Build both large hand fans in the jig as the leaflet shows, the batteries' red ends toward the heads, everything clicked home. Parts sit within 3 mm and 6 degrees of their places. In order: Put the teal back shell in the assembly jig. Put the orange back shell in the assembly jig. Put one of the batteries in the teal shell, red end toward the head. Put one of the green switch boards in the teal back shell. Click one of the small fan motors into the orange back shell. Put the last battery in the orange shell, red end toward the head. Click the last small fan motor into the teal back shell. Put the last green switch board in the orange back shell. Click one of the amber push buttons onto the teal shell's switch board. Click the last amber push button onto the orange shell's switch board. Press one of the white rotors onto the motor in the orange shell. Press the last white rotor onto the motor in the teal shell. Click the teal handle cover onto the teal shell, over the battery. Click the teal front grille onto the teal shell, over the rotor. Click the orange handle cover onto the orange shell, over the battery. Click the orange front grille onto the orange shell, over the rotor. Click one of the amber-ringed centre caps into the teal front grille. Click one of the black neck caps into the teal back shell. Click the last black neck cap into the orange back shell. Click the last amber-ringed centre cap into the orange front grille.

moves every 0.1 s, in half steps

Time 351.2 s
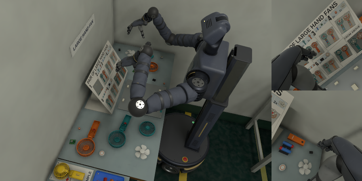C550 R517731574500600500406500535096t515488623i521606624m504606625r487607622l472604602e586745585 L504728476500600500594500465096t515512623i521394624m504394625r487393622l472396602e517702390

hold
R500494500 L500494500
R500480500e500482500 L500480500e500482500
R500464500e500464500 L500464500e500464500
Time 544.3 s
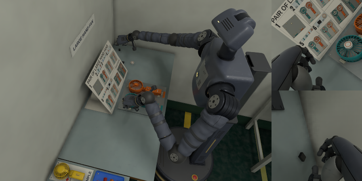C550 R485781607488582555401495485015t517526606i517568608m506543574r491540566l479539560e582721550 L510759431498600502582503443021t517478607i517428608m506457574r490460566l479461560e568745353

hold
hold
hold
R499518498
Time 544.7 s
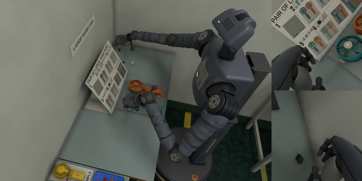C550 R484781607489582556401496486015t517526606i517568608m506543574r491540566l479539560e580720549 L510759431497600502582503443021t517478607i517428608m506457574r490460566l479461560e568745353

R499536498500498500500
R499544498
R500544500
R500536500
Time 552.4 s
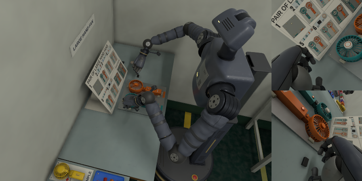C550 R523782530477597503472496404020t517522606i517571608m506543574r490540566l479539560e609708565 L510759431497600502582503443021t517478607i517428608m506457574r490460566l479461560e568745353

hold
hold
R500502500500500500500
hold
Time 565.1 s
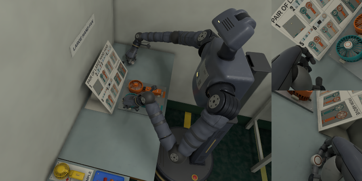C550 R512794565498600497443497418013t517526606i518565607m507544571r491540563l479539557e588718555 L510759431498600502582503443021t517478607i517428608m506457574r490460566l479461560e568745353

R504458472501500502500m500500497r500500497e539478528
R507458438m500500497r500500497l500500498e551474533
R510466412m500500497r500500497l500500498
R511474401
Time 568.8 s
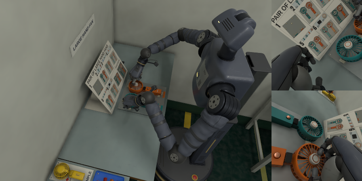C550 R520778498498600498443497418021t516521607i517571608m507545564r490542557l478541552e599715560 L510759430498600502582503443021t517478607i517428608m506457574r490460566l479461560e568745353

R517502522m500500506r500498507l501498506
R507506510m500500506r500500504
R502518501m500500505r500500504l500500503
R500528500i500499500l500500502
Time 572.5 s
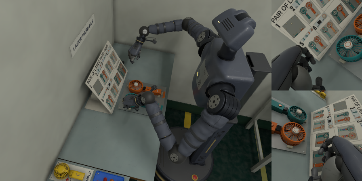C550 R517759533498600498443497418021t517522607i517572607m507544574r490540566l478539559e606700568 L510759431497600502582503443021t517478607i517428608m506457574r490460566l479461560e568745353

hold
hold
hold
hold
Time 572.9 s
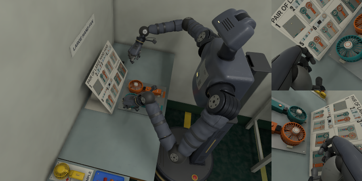C550 R517759533498600498443497418021t517522607i517572607m507544574r490540566l478539559e606700568 L510759431497600502582503443021t517478607i517428608m506457574r490460566l479461560e568745353

done
